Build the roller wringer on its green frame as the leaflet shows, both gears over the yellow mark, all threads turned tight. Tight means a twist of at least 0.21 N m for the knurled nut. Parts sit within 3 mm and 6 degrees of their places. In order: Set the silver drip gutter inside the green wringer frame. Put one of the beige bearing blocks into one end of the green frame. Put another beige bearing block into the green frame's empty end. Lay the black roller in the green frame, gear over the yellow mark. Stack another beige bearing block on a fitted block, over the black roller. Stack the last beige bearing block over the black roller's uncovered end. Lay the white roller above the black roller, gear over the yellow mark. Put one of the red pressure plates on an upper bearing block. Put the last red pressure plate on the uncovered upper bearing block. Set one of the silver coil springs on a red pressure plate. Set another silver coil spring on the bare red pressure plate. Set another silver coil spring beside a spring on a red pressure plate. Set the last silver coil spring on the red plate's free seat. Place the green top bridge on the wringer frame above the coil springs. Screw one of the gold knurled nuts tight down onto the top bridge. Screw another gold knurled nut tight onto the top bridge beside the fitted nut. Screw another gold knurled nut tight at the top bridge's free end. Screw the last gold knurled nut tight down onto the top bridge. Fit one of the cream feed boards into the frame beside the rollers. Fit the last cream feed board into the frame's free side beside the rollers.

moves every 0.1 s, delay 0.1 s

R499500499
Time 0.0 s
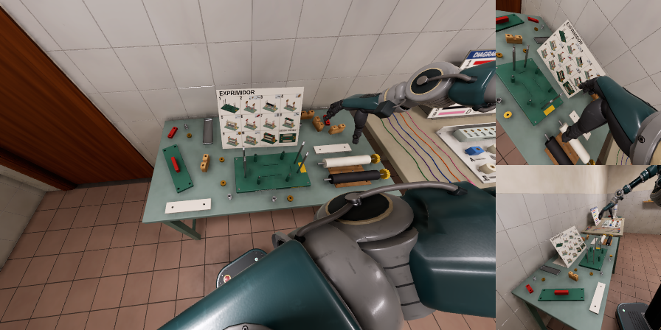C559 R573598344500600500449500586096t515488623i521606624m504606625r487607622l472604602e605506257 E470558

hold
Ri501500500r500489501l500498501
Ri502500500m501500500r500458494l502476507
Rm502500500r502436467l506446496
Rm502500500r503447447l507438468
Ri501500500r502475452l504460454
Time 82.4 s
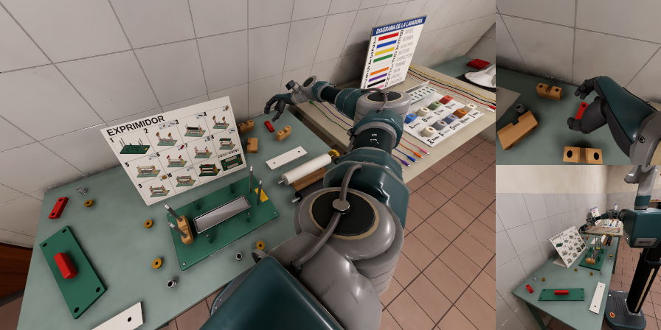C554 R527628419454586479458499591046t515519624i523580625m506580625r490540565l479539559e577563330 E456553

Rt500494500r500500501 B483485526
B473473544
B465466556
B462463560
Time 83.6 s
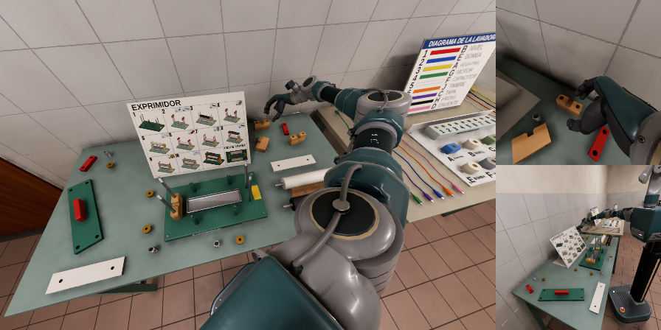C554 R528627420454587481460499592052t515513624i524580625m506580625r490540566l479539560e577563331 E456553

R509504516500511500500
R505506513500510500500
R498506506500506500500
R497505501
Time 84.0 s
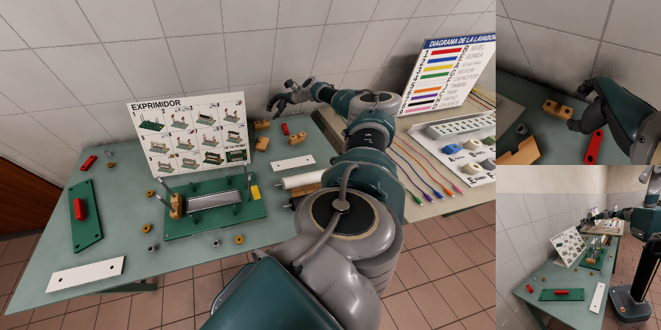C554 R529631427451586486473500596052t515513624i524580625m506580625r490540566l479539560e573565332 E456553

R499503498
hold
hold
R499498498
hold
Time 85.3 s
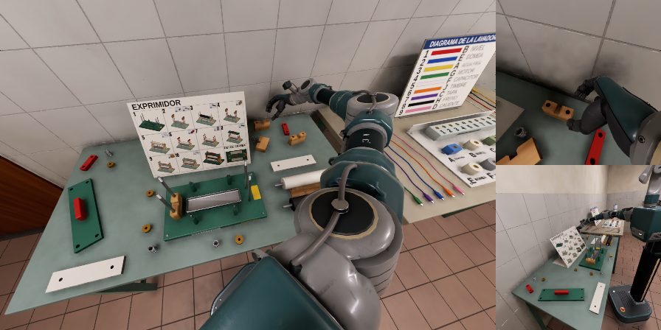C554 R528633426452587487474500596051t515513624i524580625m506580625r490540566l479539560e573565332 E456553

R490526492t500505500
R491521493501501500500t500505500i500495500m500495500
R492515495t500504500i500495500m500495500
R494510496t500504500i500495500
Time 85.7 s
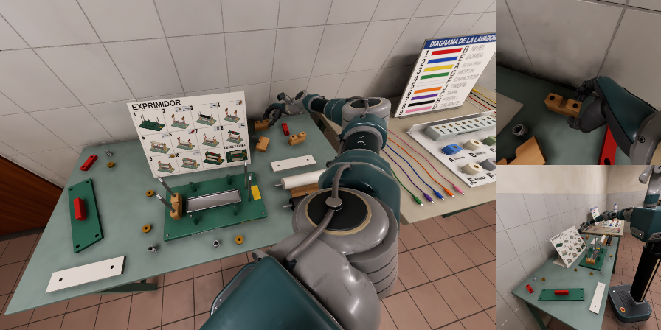C554 R524643424452587488475499597039t515519624i524573625m506574625r490540566l479539560e572569332 E456553

Rt500503500i500495500m500495500
R499500498t500504500i500495500m500496500
Rt500504500i500495500m500496500
Rt500504500i500495500m500496500
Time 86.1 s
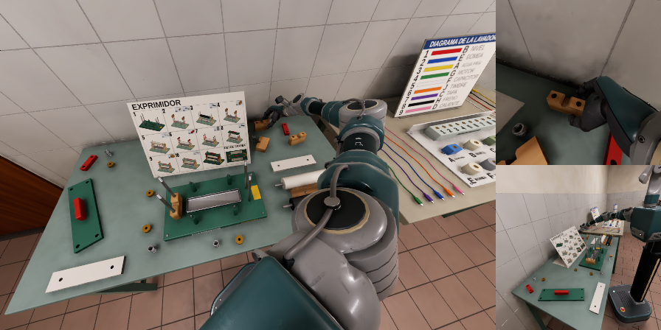C554 R524644424452587488475499597028t515524624i524566625m506568625r490540566l479539560e571570333 E456553

Rt500504500i500495500m500496500
Rt500504500i500495500m500496500
Rt499504500i500495500m500495500
Rt499499500i500500499
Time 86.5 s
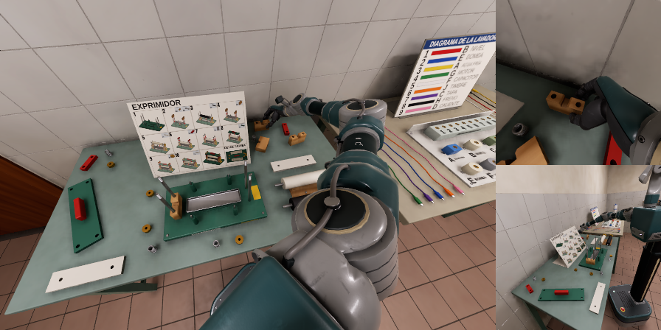C554 R524644424452587488475499597022t515527625i524563626m506564625r490540566l479539560e571570333 E456553

R499498498m500498500e498506500
R499496498t501509498i499495499m500498499r500500499l500500499e499506500
R500491498t502519495i499491498m500495497r500500497l500500497
R500485498t503524493i498488497m499492496l501500497
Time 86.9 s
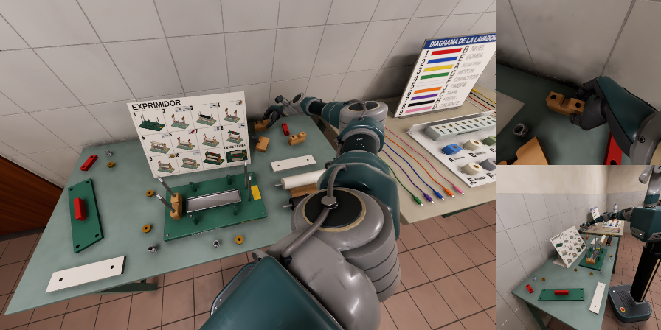C554 R524643424452587488475500597020t515528624i524562626m507563625r490540565l478539559e572570332 E456553

R500486498i498488496m499491496r500500497
R500490498r500500497l501501498
Ri498487496l501500498
R499497498r500500497l500500498
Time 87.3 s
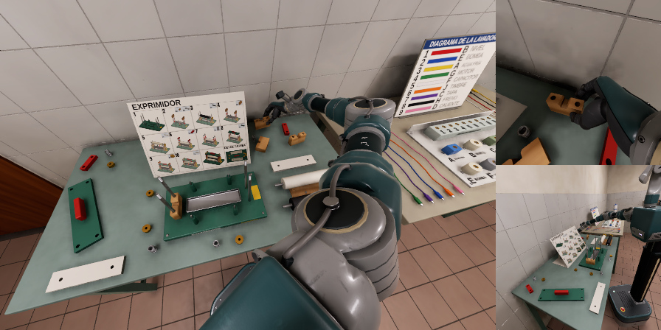C554 R524639424452587488475499597019t515528624i524562625m506562625r490540561l479540556e574568332 E456553

Rr500500497l500500498
hold
R499497497500499500500r500501497l500501498
R496491488500494500500
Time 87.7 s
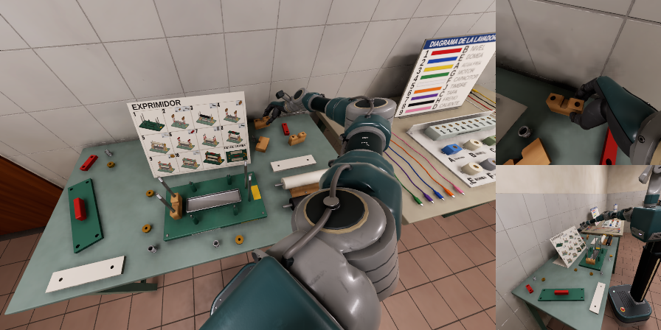C554 R523638423452587487474500596019t515528624i524562626m506562625r490541558l478541553e574568331 E456553

R493482476500487501500
R490473463499480502500r500501499l500501498
R486466454499476502500
R485463450499473501500
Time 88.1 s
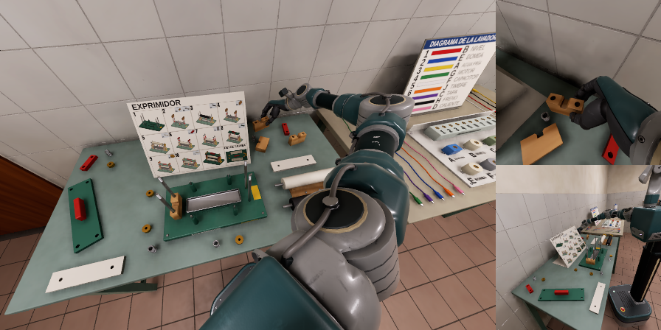C554 R519629409456586475450499587019t515528624i524562626m506562625r490542557l478542551e581562327 E456553

R486463448499472501500m500492497r500501499
R487465447498471502500
R487466446498471502500
R488466445498471502500
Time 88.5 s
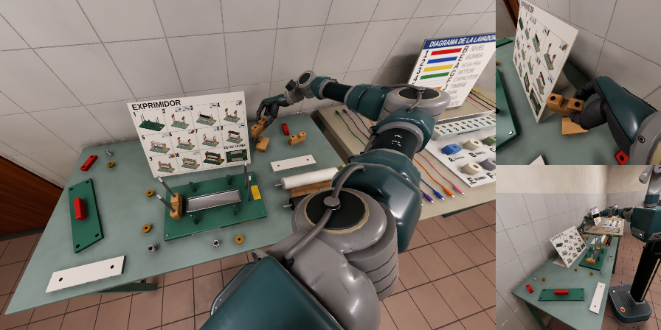C554 R514612383471585456416499555019t515528624i524562626m506562625r490542556l478542551e586556323 E456553

R488467443498472501500
R487469442497473501500
R485472442497473501500
R481474442498474501500
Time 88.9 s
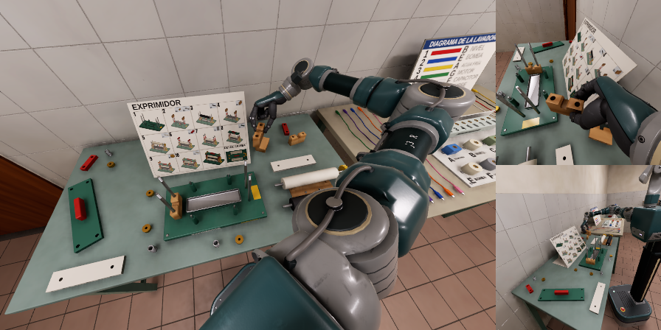C554 R510601362487584447402499522019t515528624i524562626m506562625r490542556l478542551e589553320 E456553

R478477442498476500500
R477481445498479500500
R477484450498481500500
R480488458498484500500
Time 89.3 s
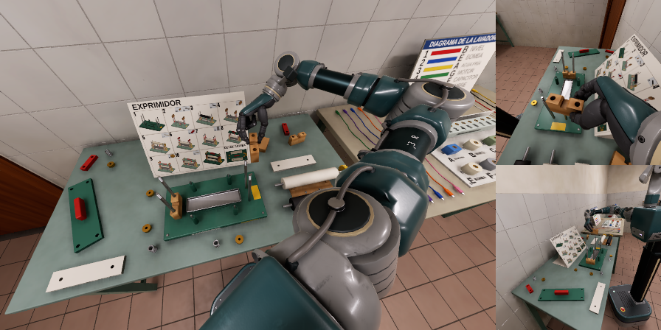C554 R502593339506583444401500490019t515528624i524562626m506562625r490542556l478542551e588554322 E456553

R485493467498488500500
R491500479499493500500
R496505490
R499505496
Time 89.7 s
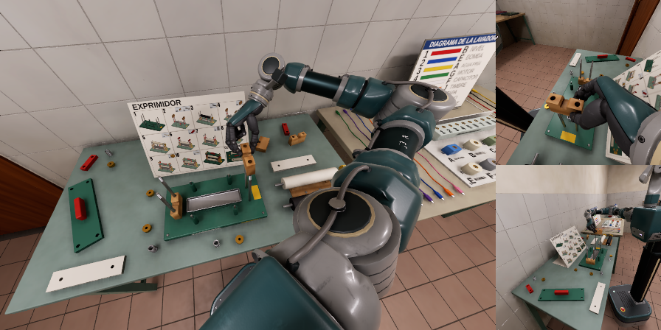C554 R498593329512582444402500478019t515528624i524562626m506562625r490542556l478542551e585555324 E456553

R500502498499500500500
hold
hold
Ri498487495r499501500
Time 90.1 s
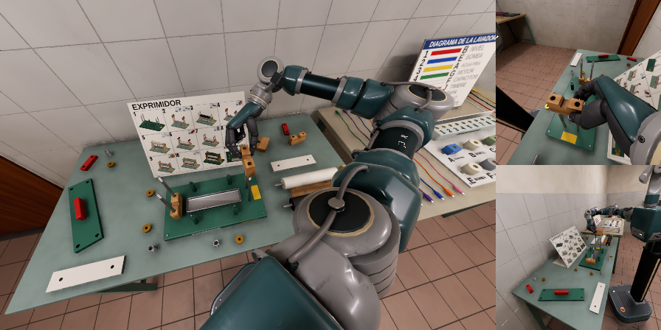C554 R498593329512581443402500478019t515528624i524562626m506562625r490542556l478542551e585556324 E456553

hold
R500500499
hold
hold
hold
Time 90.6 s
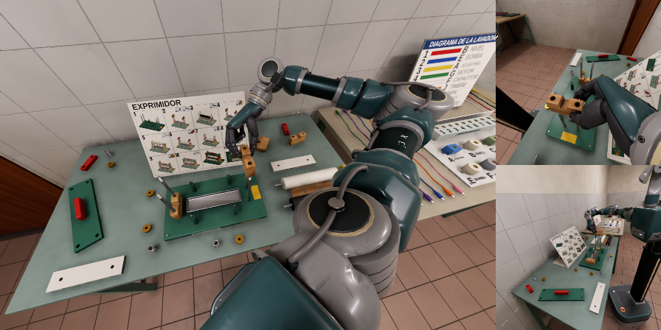C554 R498593329512581443402500478018t515528624i524561625m506562625r489543556l478542551e585556324 E456553

R501504498500501500500
R502509498501502501500
R502511499
R501512499500500500500
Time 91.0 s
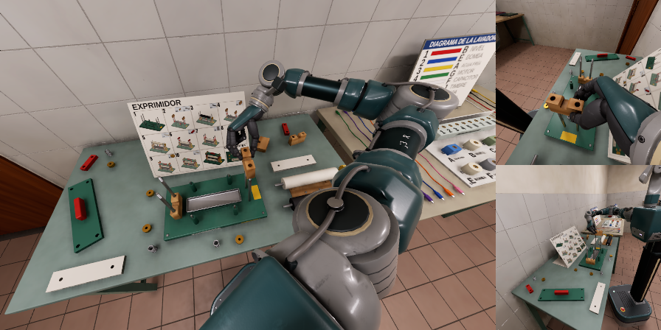C554 R498596329511582444402499480018t515528624i524561625m506562625r489543556l478542551e586555323 E456553

R499512499
R499512499
R500513498
R500516498
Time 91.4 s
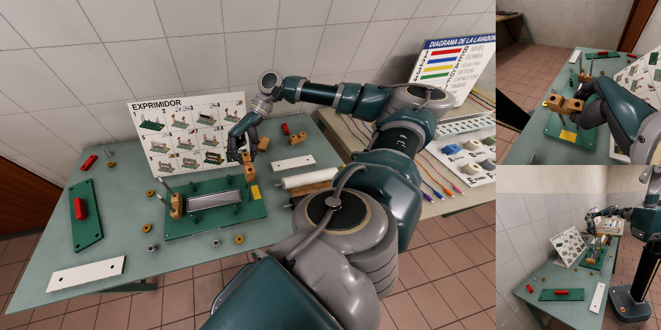C554 R498602329511582443402499480018t515528624i524561625m506562625r489543556l478542551e586556324 E456553

R500523499t504521493i498486495m499493498
R500530499
R500534499
R500535499
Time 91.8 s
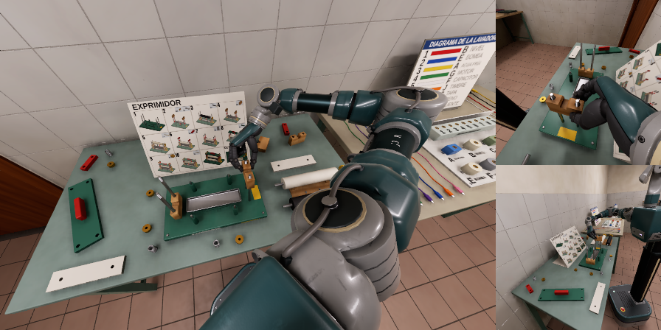C554 R498615329511581443402499480019t515528624i525561625m506562625r489543556l478542551e584558325 E456553

R500535498
R500534499
R500533499e493507506
R500530499
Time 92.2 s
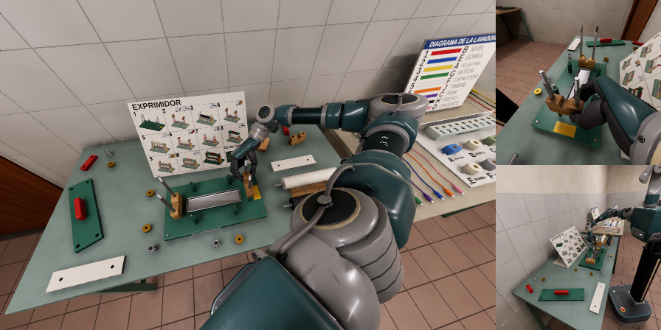C554 R498630329511581443402499480018t515528624i525561625m506562625r489543556l478542551e581562327 E456553

R500522499
R501517499
R500511498
R500508498
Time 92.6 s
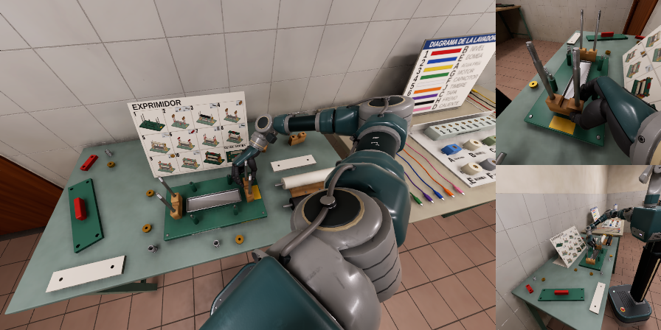C554 R498638329511581443402499480019t516528624i525561625m506562625r489543556l478542551e579565328 E456553

hold
R500500499
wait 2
Rt502511498i498493498m500496499
R499497500500501500500t501500500i500499500m500499500
R499491504t500499500i500501500m500501500
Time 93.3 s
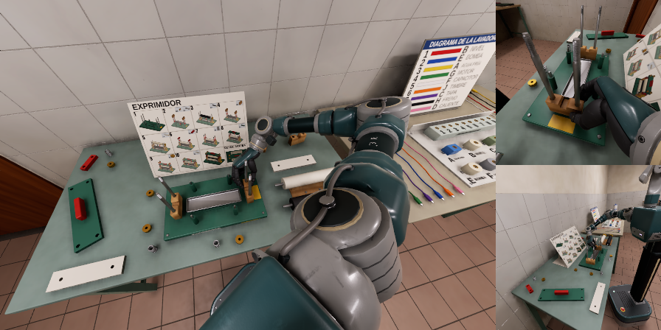C554 R498639330511582443402499480020t515527625i524562626m506563626r489543556l478542551e579565328 E456553

R498485509t500499500i500502500m500502500
R497480513t500499500i500502500m500503500
R497479513t500498500i500502500m500503500
R498484509t500493500i500510500m500508500r500498503l500499503
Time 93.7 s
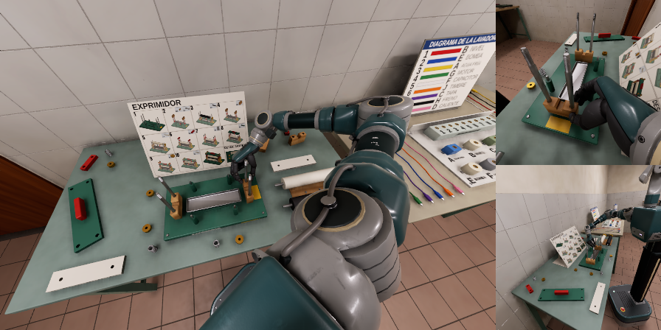C554 R497632334510582443402499481024t516526625i525564626m506565626r489543556l478542551e579564329 E456553

R499491505t499495500i499509500r500499503
R499495502r500498507l501498506
Rl501499503
Rr500500504l500500503
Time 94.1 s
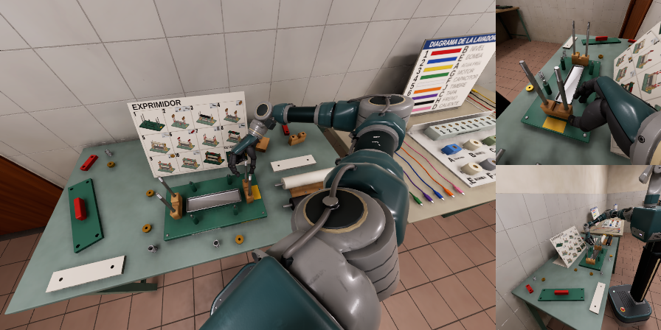C554 R496629337510582443402499480037t515521625i524573626m506572626r490541561l478540555e578564329 E456553

Rr500500502l500500502
R502500499500499500500t500499500i500501500m500502500r500500502
R508500505502493500500t500494500i500507500m500507500
R517499512505486501500t500488500i500512500m500513500l501500501
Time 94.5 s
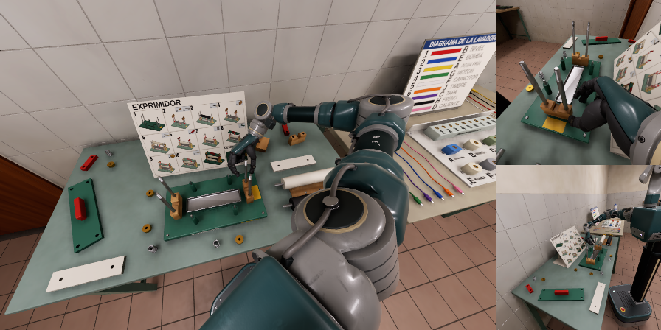C554 R498629338513582444403499476040t515519625i524575626m506575626r490541565l478540558e578564330 E456553

R528498514508479503500t500484500i500516500m500516500r500499501l501500501
R538497511510473505500t500486500i500513500m500514500
R547496499511469506500i500508499
R552495486510469506500
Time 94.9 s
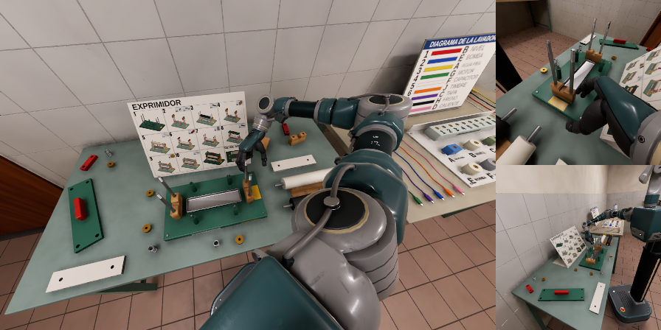C554 R511629343523589460415498447072t515504625i524591626m506591626r490540566l479540559e580562328 E456553

R556495476509469507500
R559494470508469509500
R560494467507469510500
R559495468505469510500e529466461
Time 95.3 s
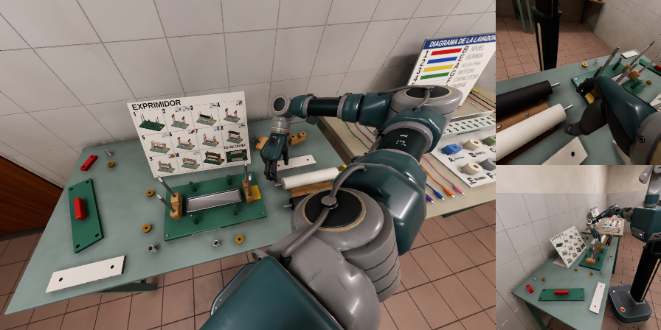C554 R536627334524596485448500414076t515501625i524592625m506593626r490540566l479540559e593548316 E456553

R554496471504469510500e524473462
R549497474503470511500e519474463
R541499478501471511500
R534500482500473510500
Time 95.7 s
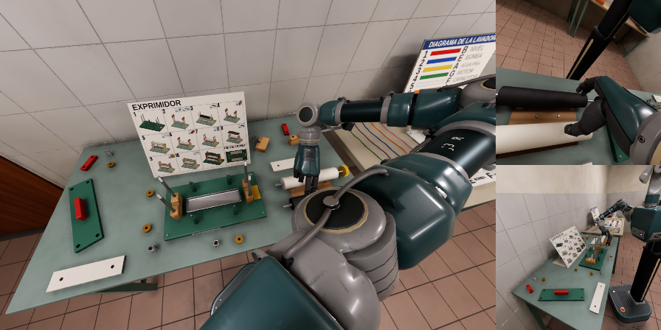C554 R558626324512599500491501400076t515501625i524592625m506593626r490540566l479540559e602537300 E456553

R526502487500478508500
R520505490499483506500
R512508494499490503500
R505510497499495501500
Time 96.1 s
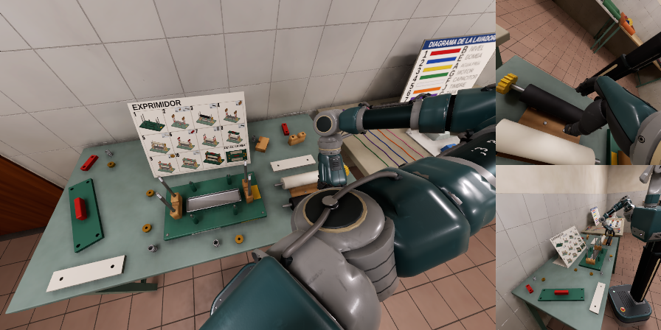C554 R569627319500600501522501402076t515501625i524592625m506593626r490540566l479540559e603533294 E456553

R500507499
R499502500500500500500
hold
R499499499
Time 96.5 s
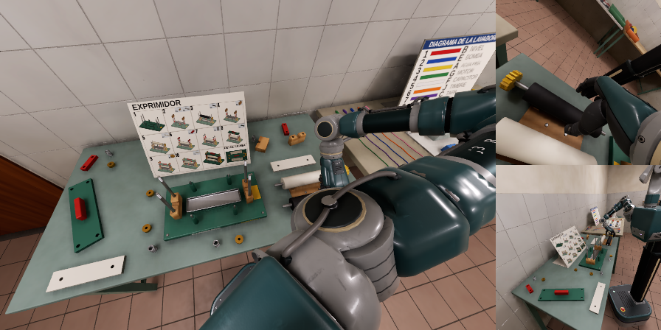C554 R570630319499600501524501403076t515501625i524592625m506593626r490540566l479540559e603533295 E456553

hold
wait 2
R498500500
hold
hold
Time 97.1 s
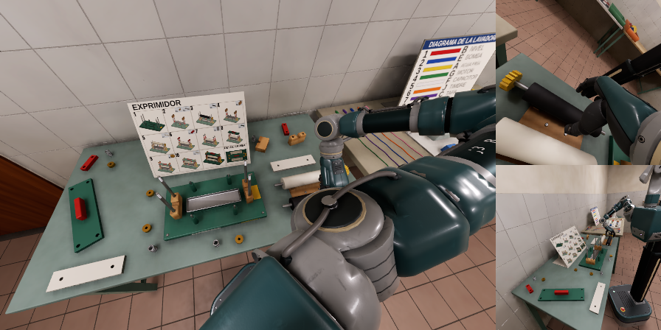C554 R569630319500600501524501403076t515501625i524592625m506593626r490540566l479540559e603533295 E456553

hold
R499509499t500503500i500494501m500496500
R499519499
R499524500i500494500m500496499
R499523500t500503500i500497500m500495500
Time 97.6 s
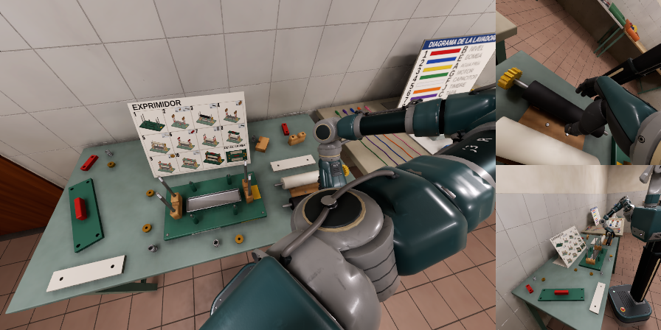C554 R569637319500600500524501403069t515504625i524587626m506589626r490540566l479540559e602536299 E456553

R499519499t500503500i500497500m500495500
R499515499t500503500i500495500m500495500
R499511499t500503500m500495500
R500507499t500503500i500496500m500495500
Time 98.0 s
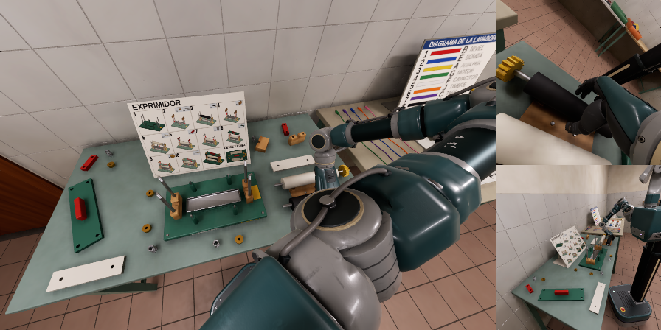C554 R569643319500600500524500403062t515506625i524583626m506584625r490540566l479540559e600538303 E456553

R500503499t500503500i500495500m500495500
Rt500504500i500495500m500495500
Rt500504500i500495500m500495500
Rt500504500i500494500m500495500
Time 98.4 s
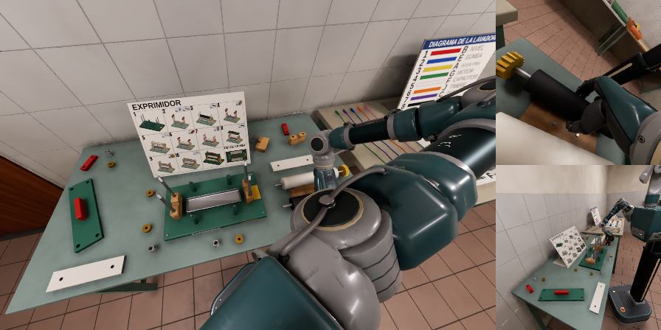C554 R569645318499600501524501403052t515510625i524577626m506578625r490540566l479540559e600539303 E456553

Rt500504500i500499500m500495500
R499500500t500505500m501500500
Rt500505500
Rt500505500
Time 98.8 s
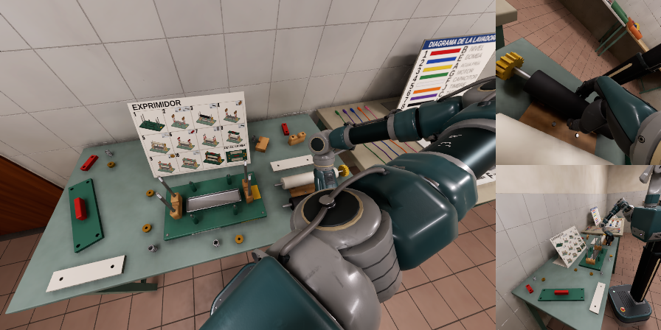C554 R569645318499600500524501403046t515515625i524576626m506576626r490540566l479540559e600539303 E456553

R499499500t500505500
R499496500t500505499i500496499m499496499
R499488499t501516497i499489498m499490497r500501498l500500499
R499481499t502527493i498483497m499484495r500500497l500500497
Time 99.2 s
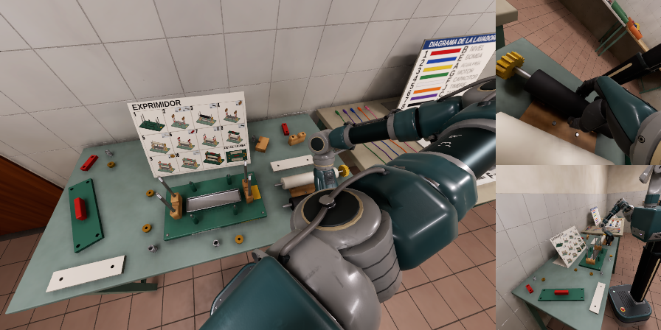C554 R569643318499600501524501403043t515518625i524576625m506576626r490540566l479540559e600538302 E456553

R499481499t503532491i498483497m500483495l501500497
R499486498t503533490i498483496r500500497e504498491
R499490499r500500497l501501498
Rm499484495l500500498
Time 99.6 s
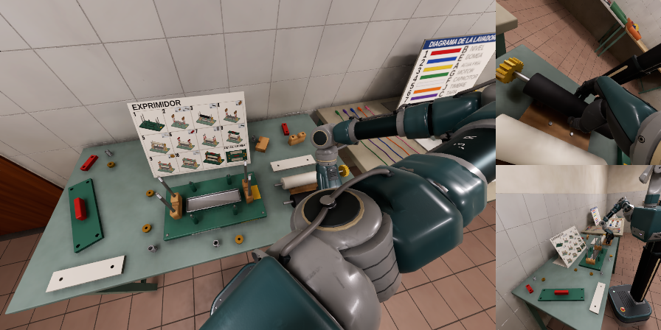C554 R569637318499600501524501403041t515518625i524575626m507575625r490540562l479540556e602536299 E456553

Rr500500497l500500498
Rl500500498
hold
Rr500501497l500501498
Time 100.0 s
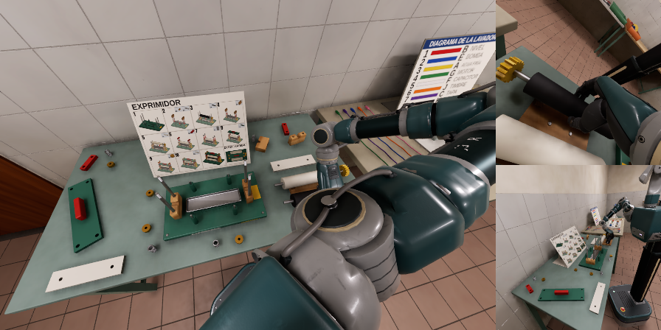C554 R569637319499600501524501403041t515519625i524575626m506575626r490540559l478540553e602536298 E456553

R500498498
hold
hold
Ri499482496r500502499l500501499
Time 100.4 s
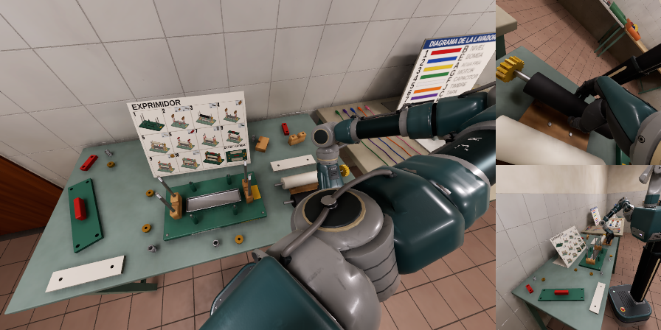C554 R569637318499600501524501403041t515519625i523575626m506575626r490541557l478541552e602536298 E456553

hold
hold
R499502499
R499507499
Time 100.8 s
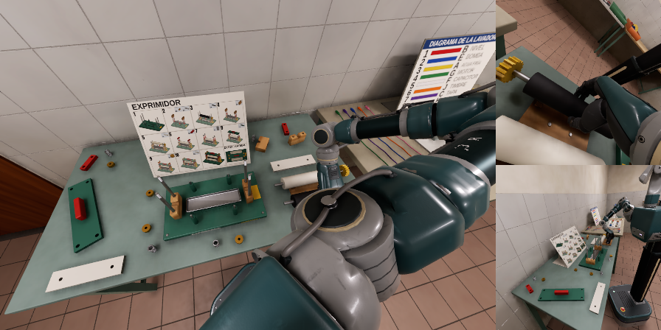C554 R569637318499600501524501403041t515519625i524575626m506575626r490543556l478542551e602536299 E456553

R499508500
R500507500
R500505499
R499504499
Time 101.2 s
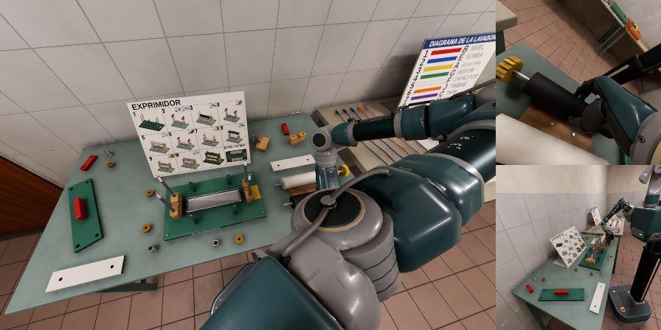C554 R569641318499600500524501403041t515519625i524575626m506575626r490543556l478542551e601538301 E456553

R499501499
hold
hold
R500499499t500517497i499491499m500491498
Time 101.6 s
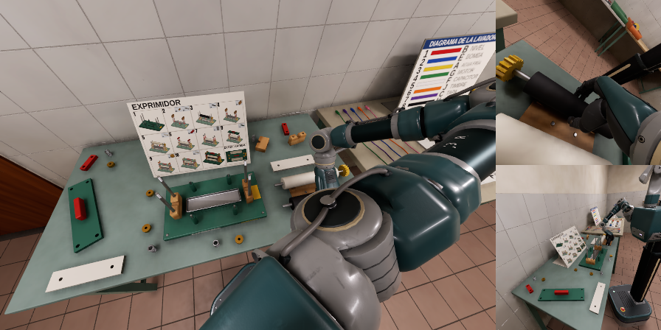C554 R569642318499600501524501403042t515518625i524575626m506575626r490543556l478542551e601538302 E456553

Rt499500500i500499500m500499500
R499498499t500499500i500501500m500501500
R499496499t500499500i500502500m500502500
R499489500t500499500i500502500m500502500
R499481500t500498500i500503500m500503500
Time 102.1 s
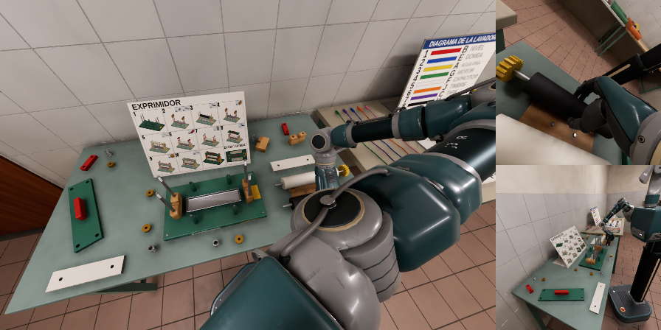C554 R569640318499600501524501403046t515516625i524577626m506577626r490543556l478542551e601537300 E456553

R499476499t500492500i500507500m500507500r500500503l501499503
R500476499t500488499i499512499m500512499r500499504l500499503
R499482499t500487499i499513499m500514499r500498507l501498506
R499488499t500491500m500509500l500499503
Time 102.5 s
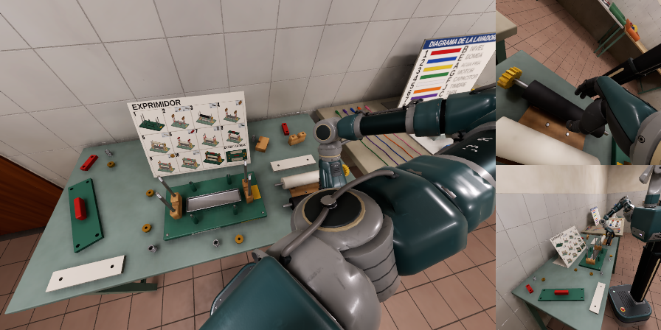C554 R569631319500600501524501403068t515506624i524588625m507589625r490541560l478541554e603533296 E456553

Ri500504500m500504500r500500504l500500503
Rr500500502l500500502
Rr500500502
hold
R499499500r500500502l500500501
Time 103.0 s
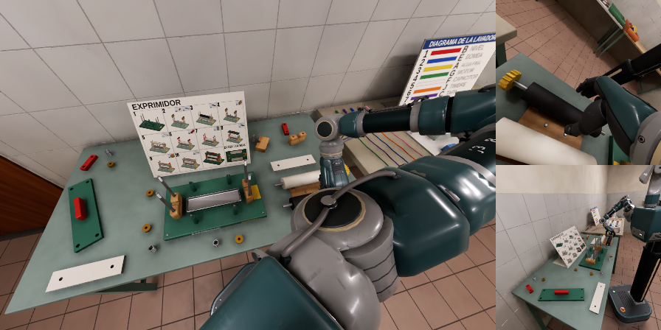C554 R569630318500600501524501403077t515501625i524593625m507593625r490541565l478540558e603533295 E456553

R499497500
R499496500500501500500
R500499499l501499501
R500502499
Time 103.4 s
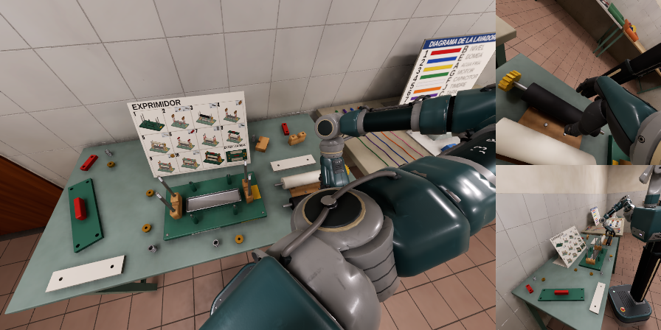C554 R569629318499600501523501403077t515501625i524593625m507593625r490541566l479539559e603532294 E456553

hold
hold
hold
R499510500t500504500i500495500m500495500
R499519500
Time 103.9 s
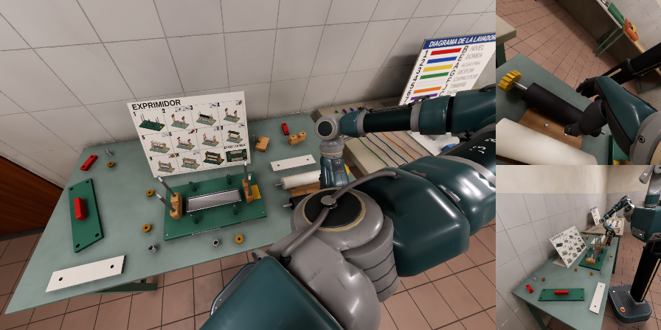C554 R569630319499600501523501403077t515501625i524592625m507593625r490541566l479539560e603533296 E456553

R499524500i500495500m500495500
R499523500500499500500t500503500i500495500m500495500
R499520499t500503500i500495500m500495500
R499515499t500503500i500495500m500495500
